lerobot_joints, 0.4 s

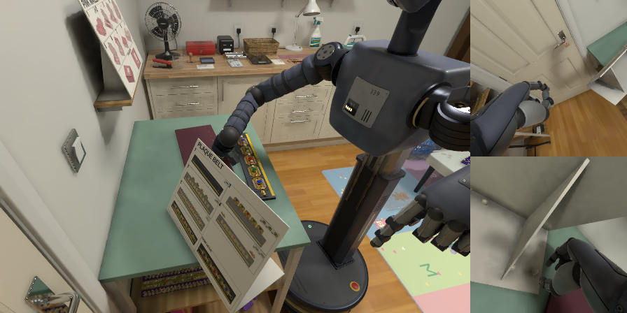R joints 44 38 -64 96 24 -66 57, 578 -174 48, 0 0 -100, 100 0 0, 11, tips 15 28 125, 15 66 125, 6 43 74, -10 40 66, -21 39 59. L joints 68 95 -36 127 91 -83 34, 397 384 414, 0 0 -100, -100 0 0, 0, tips 33 -78 94, 28 -110 121, 5 -40 64, -10 -38 59, -22 -37 55. Torso joints 774. Base. Camera 729 474 718, -31 -72 -62, -93 37 3
{"right_j1.pos": 43.7, "right_j2.pos": 38.4, "right_j3.pos": -63.7, "right_j4.pos": 96.4, "right_j5.pos": 24.4, "right_j6.pos": -65.9, "right_j7.pos": 57.3, "right_grip.pos": 12, "right_thumb_x.pos": 15.1, "right_thumb_y.pos": 28.3, "right_thumb_z.pos": 124.6, "right_index_x.pos": 14.9, "right_index_y.pos": 65.5, "right_index_z.pos": 125.3, "right_middle_x.pos": 6.3, "right_middle_y.pos": 43.4, "right_middle_z.pos": 74.3, "right_ring_x.pos": -9.6, "right_ring_y.pos": 40.1, "right_ring_z.pos": 66.2, "right_little_x.pos": -20.7, "right_little_y.pos": 38.7, "right_little_z.pos": 59.3, "left_j1.pos": 68.5, "left_j2.pos": 95.4, "left_j3.pos": -36.4, "left_j4.pos": 127.1, "left_j5.pos": 90.6, "left_j6.pos": -83.3, "left_j7.pos": 33.9, "left_grip.pos": 0, "left_thumb_x.pos": 32.7, "left_thumb_y.pos": -78.3, "left_thumb_z.pos": 94.5, "left_index_x.pos": 28.4, "left_index_y.pos": -109.7, "left_index_z.pos": 121.5, "left_middle_x.pos": 5.4, "left_middle_y.pos": -40.0, "left_middle_z.pos": 64.3, "left_ring_x.pos": -9.8, "left_ring_y.pos": -37.9, "left_ring_z.pos": 58.5, "left_little_x.pos": -22.2, "left_little_y.pos": -37.2, "left_little_z.pos": 54.6, "t1.pos": 774.1, "forward.pos": 0.0, "left.pos": 0.0, "turn_left.pos": 0.0}

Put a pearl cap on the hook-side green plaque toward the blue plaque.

{"right_j1.pos": 41.5, "right_j2.pos": 35.7, "right_j3.pos": -64.6, "right_j4.pos": 92.4, "right_j5.pos": 21.0, "right_j6.pos": -63.0, "right_j7.pos": 58.3, "right_grip.pos": 12, "right_thumb_x.pos": 15.2, "right_thumb_y.pos": 28.4, "right_thumb_z.pos": 124.6, "right_index_x.pos": 14.7, "right_index_y.pos": 65.6, "right_index_z.pos": 125.3, "right_middle_x.pos": 6.3, "right_middle_y.pos": 43.4, "right_middle_z.pos": 74.4, "right_ring_x.pos": -9.7, "right_ring_y.pos": 40.1, "right_ring_z.pos": 66.3, "right_little_x.pos": -20.4, "right_little_y.pos": 38.7, "right_little_z.pos": 59.3, "left_j1.pos": 68.5, "left_j2.pos": 95.4, "left_j3.pos": -36.4, "left_j4.pos": 127.1, "left_j5.pos": 90.6, "left_j6.pos": -83.3, "left_j7.pos": 33.9, "left_grip.pos": 0, "left_thumb_x.pos": 33.1, "left_thumb_y.pos": -77.8, "left_thumb_z.pos": 94.5, "left_index_x.pos": 28.3, "left_index_y.pos": -108.9, "left_index_z.pos": 121.6, "left_middle_x.pos": 5.7, "left_middle_y.pos": -40.0, "left_middle_z.pos": 64.6, "left_ring_x.pos": -9.9, "left_ring_y.pos": -38.0, "left_ring_z.pos": 58.5, "left_little_x.pos": -21.7, "left_little_y.pos": -37.3, "left_little_z.pos": 55.4, "t1.pos": 774.1, "forward.pos": 0.0, "left.pos": -0.1, "turn_left.pos": 0.0}
